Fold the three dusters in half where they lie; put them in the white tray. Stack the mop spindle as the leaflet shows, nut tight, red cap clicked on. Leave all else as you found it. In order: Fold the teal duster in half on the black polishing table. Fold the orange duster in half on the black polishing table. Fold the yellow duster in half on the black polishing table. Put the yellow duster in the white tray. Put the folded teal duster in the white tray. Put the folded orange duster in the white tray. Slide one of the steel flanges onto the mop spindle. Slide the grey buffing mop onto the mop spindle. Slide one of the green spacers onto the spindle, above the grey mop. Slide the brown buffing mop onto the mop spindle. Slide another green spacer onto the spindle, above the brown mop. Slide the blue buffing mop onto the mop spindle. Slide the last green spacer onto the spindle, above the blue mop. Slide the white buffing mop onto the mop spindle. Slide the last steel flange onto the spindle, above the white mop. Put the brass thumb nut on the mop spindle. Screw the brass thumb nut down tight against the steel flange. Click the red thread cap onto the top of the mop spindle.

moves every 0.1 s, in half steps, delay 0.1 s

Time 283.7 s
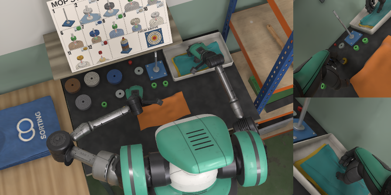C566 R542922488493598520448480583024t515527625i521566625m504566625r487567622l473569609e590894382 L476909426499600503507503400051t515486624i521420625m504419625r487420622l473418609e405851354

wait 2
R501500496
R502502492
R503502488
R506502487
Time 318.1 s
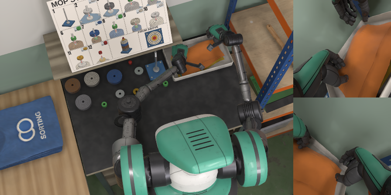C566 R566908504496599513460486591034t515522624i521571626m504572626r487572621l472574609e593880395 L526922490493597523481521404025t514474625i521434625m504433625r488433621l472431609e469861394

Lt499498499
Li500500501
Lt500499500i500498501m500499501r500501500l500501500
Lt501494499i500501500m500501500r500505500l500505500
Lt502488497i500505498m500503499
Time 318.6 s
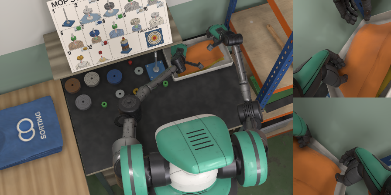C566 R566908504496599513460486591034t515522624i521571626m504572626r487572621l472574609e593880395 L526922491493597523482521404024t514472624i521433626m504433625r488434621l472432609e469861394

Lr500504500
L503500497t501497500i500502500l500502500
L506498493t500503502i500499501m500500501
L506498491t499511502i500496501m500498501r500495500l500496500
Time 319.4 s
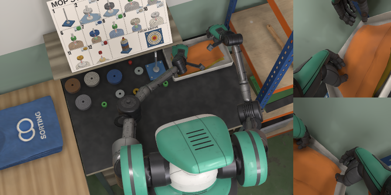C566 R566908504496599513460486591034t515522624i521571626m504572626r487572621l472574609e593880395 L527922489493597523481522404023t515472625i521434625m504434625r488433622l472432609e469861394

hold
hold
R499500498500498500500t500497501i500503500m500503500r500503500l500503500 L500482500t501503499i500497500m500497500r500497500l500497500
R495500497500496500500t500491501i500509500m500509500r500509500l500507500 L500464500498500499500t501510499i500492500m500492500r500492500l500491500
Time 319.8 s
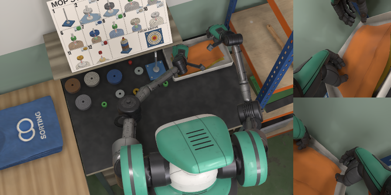C566 R565908504496599513460486590036t515521624i521572626m504572626r487573621l472575609e593880395 L528921489493597523481522404025t515473624i521433625m504433625r488433622l472431609e468861394

R493498494500496500500t500486500i500514500m500514500r500514500l500514500 L498456499496500499500t500515499i500487500m500487500r500488500l501488500
R493498494500496500500t500487500i500513500m500513500r500513500l500513500 L501460496t500515500i500486500m500485500r500487500l501488500
R493500494500494500500 L502466484496502499500i500490500r500490500
R494500492498494499500 L506468470496504501500l500495500
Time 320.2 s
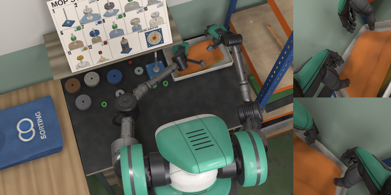C566 R564908503495599513456486589065t515507625i521587626m504587626r487588621l472590609e593880395 L528912488493598521481519404057t515489624i521417625m504417625r488418622l473416610e465858395

R492500492498494499500 L507470456496504501500l500497500
R491500494500494500500 L508470446496506499500e459486497
R491500494499494502500 L508474440498508501500e457486497
R492498492499494502500 L506478438498508501500e460490496
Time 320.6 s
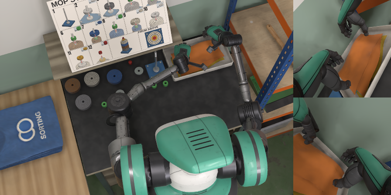C566 R562908501494599512453486587067t515505625i521588626m504588626r487588621l472590609e593880395 L529906477494598519477517404060t515491624i521416625m504416625r488416622l473413610e457855394

R490500491500492500500 L503486443497508503500
R490498491500492500500 L497486450499508504500
R490500491498494499500 L491488450500510508500
R490500491498494499500 L485490448499510510500
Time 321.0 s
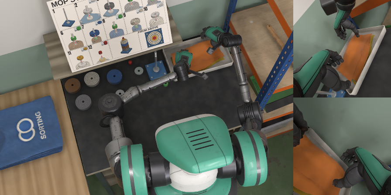C566 R560909499494599511448487584067t515505625i521588626m504588626r487588621l472590609e593881394 L529904465492598519471516406060t515491624i521416625m504416625r488416622l473413610e449854393

R488498491500492500500 L480490449501510513500
R488500491500492500500 L476492450502510517500
R488500491500492500500 L472492451503510519500e469480492
R488500491498492499500 L469494452503510519500
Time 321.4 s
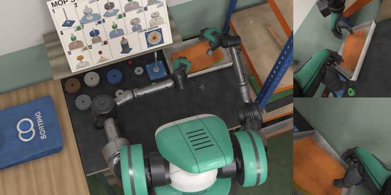C566 R558909498493599511443487581067t515505625i521588626m504588626r487588621l472590609e593882394 L523902454482596522462514409060t515491624i521416625m504416625r488416622l473413610e443852391

R489500489498494499500 L465496460503512519500
R486500490500494500500 L461498467503512519500
R486500490500492500500 L457498474504512518500
R489500489500492500500 L456500480504512516500
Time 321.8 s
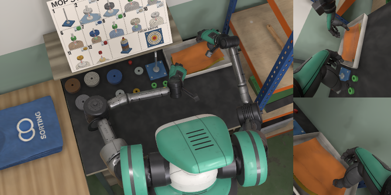C566 R555909495493599510439488578067t515505625i521588626m504588626r487588621l472590609e593882394 L515901447471592527453511413060t515491624i521416625m504416625r488416622l473413610e435849388

R489500489498494499500 L453502483506514516500
R487500488498494499500 L448502484508516517500e457482474
R486500490500494500500 L444502483509516515500
R486502490500492500500 L444502483509516515500
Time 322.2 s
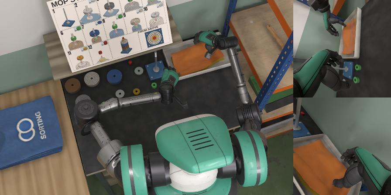C566 R552909493493599509435488575067t515505625i521588626m504588626r487588621l472590609e592883393 L504901444465587535442509419060t515491624i521416625m504416625r488416622l473413610e426846382

R486502490500492500500 L444504483510516515500
R487500488498494499500 L446504486511518513500
R487502488498494499500 L452502487509518513500
R488502491500494500500 L457504489509516513500
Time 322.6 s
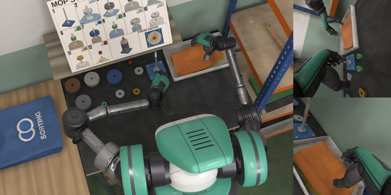C566 R549909491493599508431489572067t515505625i521588626m504588626r487588621l472590609e592883393 L492902441462580546431508428060t515491624i521416625m504416625r488416622l473413610e416845372

R488502491500494500500 L465504493510514511500
R489502489498494499500 L472504497508514508500e475494469
R489502489498494499500 L479504503508514508500e483492477
R488502491500496500500 L481506507509512506500
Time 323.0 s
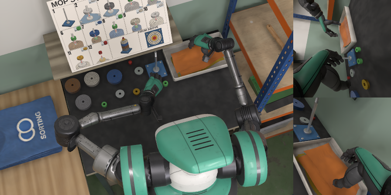C566 R547910489492599507428490569067t515505625i521588626m504588626r487588621l472590609e591884392 L486903441462574556423508437060t515491624i521416625m504416625r488416622l473413610e411844366

R488502491500496500500 L481510518507512506500
R488504491500496500500 L479512525505512505500
R488504491498494499500 L479512534507510506500
R488502491 L480514538507510504500
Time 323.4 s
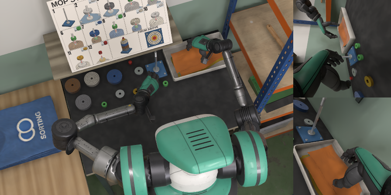C566 R544911486492600506426490566067t515505625i521588626m504588626r487588621l472590609e591885392 L482905446463569562418507444060t515491624i521416625m504416625r488416622l473413610e409845363

R489500493501496498500 L479516540505510503500
R490502491501496498500 L479516540506508502500
R490502491500496500500 L483516541506508502500
R489502493500496500500 L483516541504508501500
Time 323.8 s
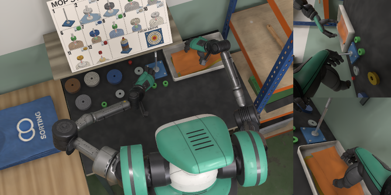C566 R542911485493600506424491564067t515505625i521588626m504588626r487588621l472590609e590885391 L478908455466566567414508450060t515491624i521416625m504416625r488416622l473413610e410846364

R491502494 L485514540504506501500e507500512
R493500494498498499500 L487512534504506501500
L492506521
R498498499
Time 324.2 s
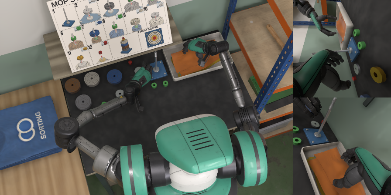C566 R540912484493600505423492563067t515505625i521588626m504588626r487588621l472590609e590886392 L475911462469564570412508453060t515491624i521416625m504416625r488416622l473413610e411847366

hold
hold
hold
hold
R495502497500498500500
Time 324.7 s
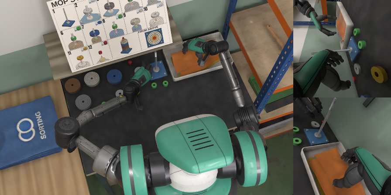C566 R540912484493600505423492563067t515505625i521588626m504588626r487588621l472590609e590886391 L475911462469564570412508453060t515491624i521416625m504416625r488416622l473413610e411847366

R488504491
R485508488502496501500
R485512488
R485516488500496500500
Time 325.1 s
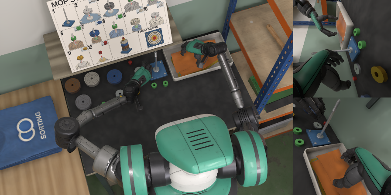C566 R537914482493600506421491561067t515505625i521588626m504588626r487588621l472590609e589887390 L475911462469564570412508453060t515491624i521416625m504416625r488416622l473413610e411847366

R485518488
R489520489
R490520489
R494522490
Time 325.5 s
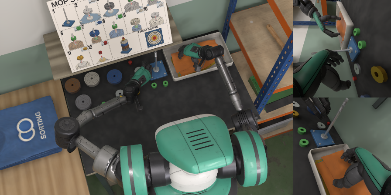C566 R535918479493600505421491560067t515505625i521588626m504588626r487588621l472590609e589889388 L475911462469564570412508453060t515491624i521416625m504416625r488416622l473413610e411847366

R496522493
R498522493
R499520496
R501512498
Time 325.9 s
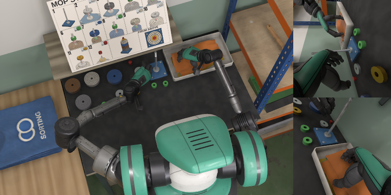C566 R534923478493600505421491560067t515505625i521588626m504588626r487588621l472590609e589891387 L475911462469564570412508453060t515491624i521416625m504416625r488416622l473413610e411847366

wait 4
R500502500t500500499
hold
R500502500
R500502500
R500502500
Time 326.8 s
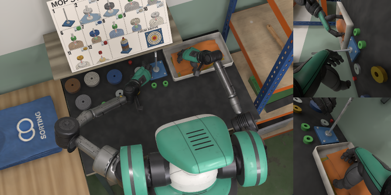C566 R534923478493600505421492560068t515505624i521588626m504588626r487588621l472590609e588891386 L475911462469564570412508453060t515491624i521416625m504416625r488416622l473413610e411847366

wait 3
Ri500491500m500493500r500492500
hold
Ri500491500m500493500r500493500
Ri500492500m500494500r500494500
Ri500493500m500494500r500494500 L500500500
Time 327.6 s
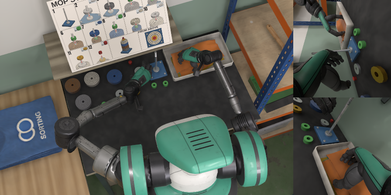C566 R534923478493600505421492560057t515505624i521576626m504579626r487579621l472590609e588891386 L475911462469564570412508453060t515491624i521416625m504416625r488416622l473413610e411847366

Ri500495500m500494500r500494500
Rm500494500r500495500
hold
hold
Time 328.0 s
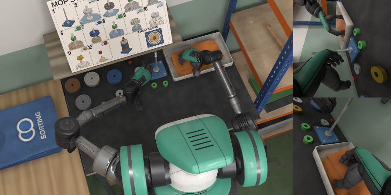C566 R534923478493600505421492560051t515505624i521572626m504572626r487572621l472590609e588891386 L475911462469564570412508453060t515491624i521416625m504416625r488416622l473413610e411847366

hold
R500502500500498500500
hold
R500504500499500498500
R500504500499500498500
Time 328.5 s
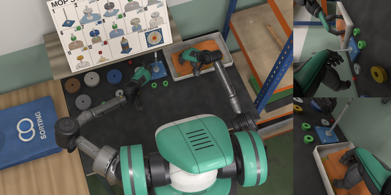C566 R534924478494600505420493560050t515506624i521572626m504571626r487572621l472590609e588891387 L475911462469564570412508453060t515491624i521416625m504416625r488416622l473413610e411847366

hold
hold
Ri501496501m500496501r499496501
Rm499496501
Rm499496501r499496501
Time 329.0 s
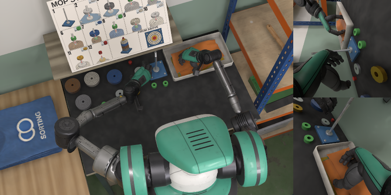C566 R534924478495600504420494560049t515506624i522570627m504569626r487570622l472590609e588890387 L475911462469564570412508453060t515491624i521416625m504416625r488416622l473413610e411847366

Ri500496500m500496500r500496501
R500502500i500496500m500496500r500496501
Ri500496500m500495500r500495500
Ri500496500m500495500r500494499
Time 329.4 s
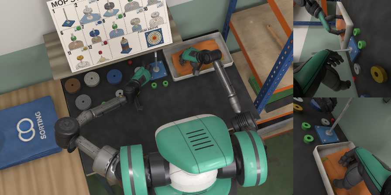C566 R534924478495600504420493560044t515506624i522566627m503564627r486565623l472590609e588890387 L475911462469564570412508453060t515491624i521416625m504416625r488416622l473413610e411847366

Ri499496500m501495500r501494499
Ri499495500m501494499r501494499
Ri499494499m500494498r501494499
Ri500492498
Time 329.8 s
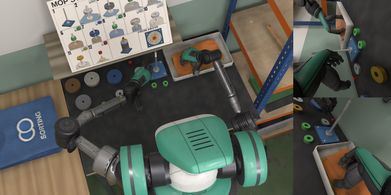C566 R534924478495600504420493560039t515505624i521562627m504558626r487558622l472590609e588890387 L475911462469564570412508453060t515491624i521416625m504416625r488416622l473413610e411847366

Ri500493498
hold
hold
hold
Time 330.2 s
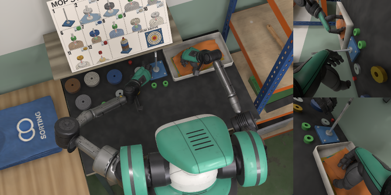C566 R534924478495600504420493560034t515506624i521555625m504555625r488555622l472590609e588890387 L475911462469564570412508453060t515491624i521416625m504416625r488416622l473413610e411847366

hold
Ri499497498m501496497r500497498
Ri500496498m501492496r501492496
Ri500495498m501492496r501492496
Ri500495498m500493496r501492496
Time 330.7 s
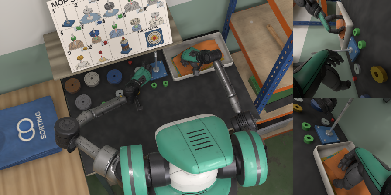C566 R534924478495600504420493560028t515506624i521550623m505548621r489548618l472590609e588890387 L475911462469564570412508453060t515491624i521416625m504416625r488416622l473413610e411847366

Rr501495497
Rm500497497r500497497
Ri500499499r500498498
Rm500499498r500498498
Ri500499499m500499498r500498498
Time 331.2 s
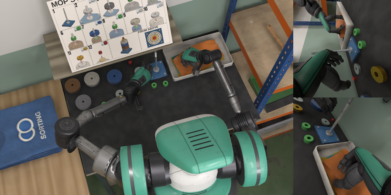C566 R534924478495600504420494560024t515506624i521546621m505543617r489542614l472590609e588890387 L475911462469564570412508453060t515491624i521416625m504416625r488416622l473413610e411847366

Ri500499499m500499498
Ri500499499m501499498r500499498
Ri500499499m501499498
R500500500i500499498m500499497r500500498
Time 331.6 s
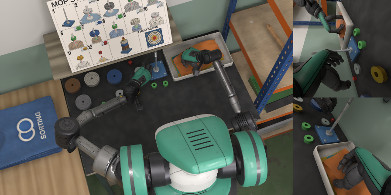C566 R534924478495600504420494560022t515506624i521545620m505541614r489540611l471590609e588890387 L475911462469564570412508453060t515491624i521416625m504416625r488416622l473413610e411847366

R500484500i499498498r500500498
R499466502m500499497r500500498
R499456504i500498498r500500498
R501454504499502502500i500498498m500499497r500499498l502500500
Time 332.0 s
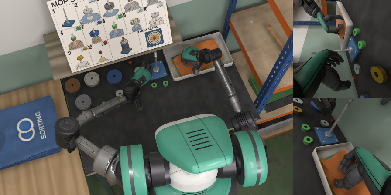C566 R534919478495600504420493560021t515506624i520543618m505540611r490539608l471591609e588889388 L475911462469564570412508453060t515491624i521416625m504416625r488416622l473413610e411847366

R505462505501502502500i500498498m500499497r500499497
Ri500498498
R502496501i500498498r500499498
Ri500498498
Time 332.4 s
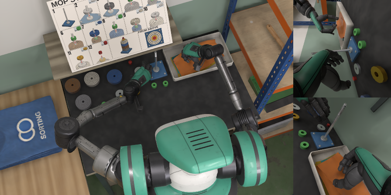C566 R535913479494600505421492561019t515506624i520540615m505539607r490538605l472591609e589888389 L475911462469564570412508453060t515491624i521416625m504416625r488416622l473413610e411847366

R500498500t500509501i501524511m499525518r498527517l500496500 Lt500496500i500503500m500504500r500503500l500503500
R503490503501502502500t500515501l500491500 L499498502500506500500t500494500m500501500
R507484506502504507500t500518500l500488500 L497500503500510500500t500498500i500501500r500501500l500500499
R510480509504504509500l500488500 L497500505500510500500t500497500i500502500m500501500r500501500l500500499
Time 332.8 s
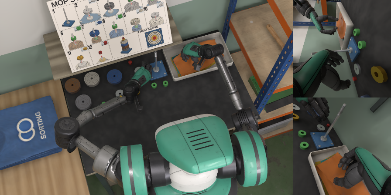C566 R535912480492600506422491561030t515516625i521561625m504561624r488561621l473583609e589888389 L475911463471564571411508456054t515487624i521418625m504417625r488418622l473416610e411846366

R510480511506504510500l500487500 L497500503500512500500t499500500i500501500m500502500
R510478511506504510500t500507499i500498499m500499499l500490500 L497500505500514500500l500501500
R510478509505504512500t500504500i500501500m500501500l500499500 L495502505500514500500t500501500
R510480511507504512500t500504500i500499500m500499500l500498500 L496502507500514500500
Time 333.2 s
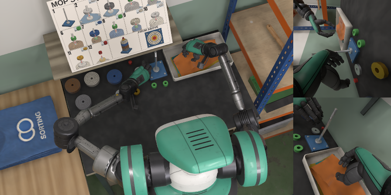C566 R537908482485598510424483563020t515528624i521562625m504563625r488564622l472568609e590888389 L474911464477564573407508464053t515487624i521419625m504419625r488419622l473416609e410845365

R507482512509504515500t501509498i499496499m500498500 L496502507500516500500
R507484512510502515500t500500501i500501500m500501500 L496504507500516500500
R507486512512502518500t499498501 L496504507500516500500
R508488510514502518500t499496501 L496504507500516500500
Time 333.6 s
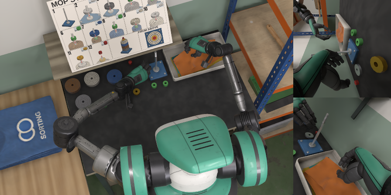C566 R538904485475595517428470563016t516532624i521562625m504563625r488564622l472567609e591890387 L474912465486564575403508475053t515487624i521419625m504419625r488419622l473417609e410843366

R508488510515500521500 L498504508501516498500
R507490512515500523500 L496506507501516498500
R505492512515500523500 L496508507502516501500
R505494512517500523500 L496506507502516501500
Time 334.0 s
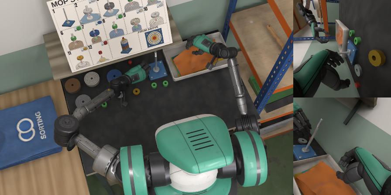C566 R539901488461588527435453559020t515529624i521564625m504565625r488564622l472567609e591893384 L473913467495564577401508487053t515487624i521419625m504419625r488419622l473417609e411843367

R505492512519502524500e502512486 L496506507500516500500
R503494511517502523500e507508489 L496506507500516500500
R501496511517500523500e500506492 L498506508500516500500
R501494513517500523500e495504495 L498508508500514500500
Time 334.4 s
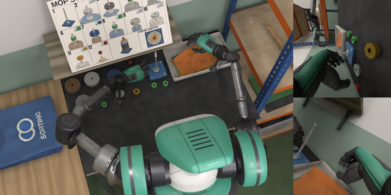C566 R539899491447576537445436553020t515529624i521564625m504565625r488564622l472567609e591895381 L473915469505564577400508499053t515487624i521419625m504419625r488419622l473417609e413843369

R499494512517500521500e497502497 L498510508500514500500
R499496512515500521500e498500501 L498512506500514500500
R499498512515498521500e493498504 L498512506500512500500
R499496512516498519500e490496508 L498512506500512500500
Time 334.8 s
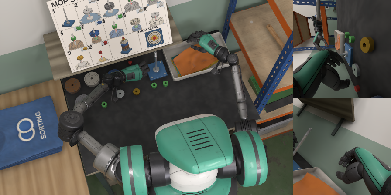C566 R539898494436562546456422544020t515529624i521564625m504565625r488564622l472567609e590895381 L473917470513564576401508510053t515487624i521419625m504419625r488419622l473417609e415844372

R499496510516498519500e487494509 L498512508500512500500
R497496510514498518500 L498512508500510500500
R497498512512498516500 L501512504500510500500
R497500512513498514500 L501512504500508500500
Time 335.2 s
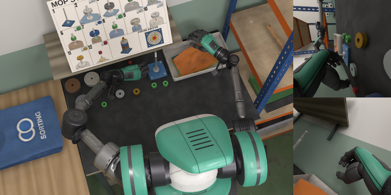C566 R538897496428547551467412534020t515529624i521564625m504565625r488564622l472567609e586893384 L473920472519564575402508518053t515487624i521419625m504419625r488419622l473417609e418847375

R499498510511498513500 L501510504500508500500
R500498508509498513500 L499510504500506500500
R498498506510498511500 L499508504500506500500
L499504502
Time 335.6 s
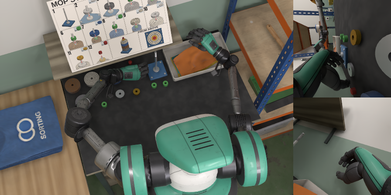C566 R538896499423536553475407527020t515529624i521564625m504565625r488564622l472567609e582890388 L473922473523564573403508524053t515487624i521419625m504419625r488419622l473417609e421849377

hold
hold
hold
L500500500
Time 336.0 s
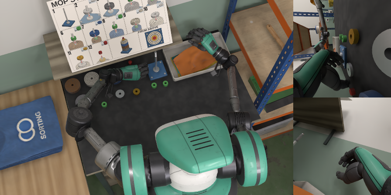C566 R538896499422534553477406525020t515529624i521564625m504565625r488564622l472567609e582890388 L473922473524564573403508525053t515487624i521419625m504419625r488419622l473417609e421849377

L498504499
L496508499
L497510497
L499512498
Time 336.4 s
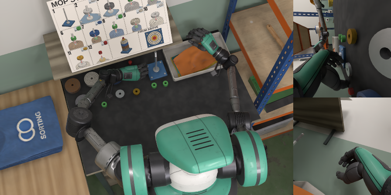C566 R538896499422534553477406525020t515529624i521564625m504565625r488564622l472567609e582890388 L472924473524564573403508525053t515487624i521419625m504419625r488419622l473417609e421850377

L501512498
L500510500
L500506500
hold
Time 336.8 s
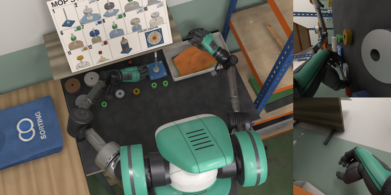C566 R538896499422534553477406525020t515529624i521564625m504565625r488564622l472567609e582890388 L472926473524564573403508525053t514487624i521419625m504419625r488419622l473417609e421851377

hold
Lt501500501
Lt501497501i500503500m500503500r500503500l500504500
Lt501495500i500505500m500505500r500505500l500506500
Li500505500m500505500r500505500l500506500
Lt502495500i500505500m500505500r500505500l500504500
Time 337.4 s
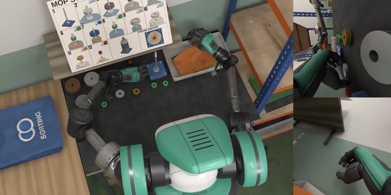C566 R538896499422534553476406525020t515529624i521564625m504565625r488564622l472567609e582890388 L472926472524564573403508524047t513485624i521422625m504423625r488422622l473422609e421851377

Lt502496500i500499500m500504500
Lt501500500i500500501m500500501r500503500l500502500
Lt502493499i500503500m500501500r500504500l500503500
Lt502485498i500509499m500504499r500501500l500500501
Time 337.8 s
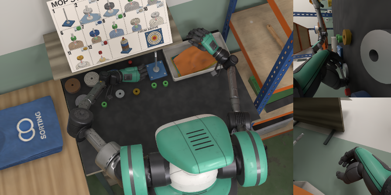C566 R538896499422534553477406525020t515529624i521564625m504565625r488564622l472567609e582890388 L472926472524564573403508525043t514482624i521423626m504426626r488427622l473425609e421851377

Lt503479496i500513498m500506498r500499500l500499500
Lt502487497i500510498m500504499r500503500l500504500
Lt501492499i500509499m500502500r500506500l500506500
Lt501496499i500508499
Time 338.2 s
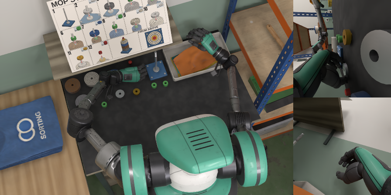C566 R538896499422534553477406525020t515529624i521564625m504565625r488564622l472567609e582890388 L472926473524564573403508525033t515476624i521424626m504431624r488429622l472428609e422851377

Lt500498500i500507500m500499501
Lt501499500i500506500
Lt501499500i500505499m500498500
Li500504499
Lt501499500i500503499m500499500
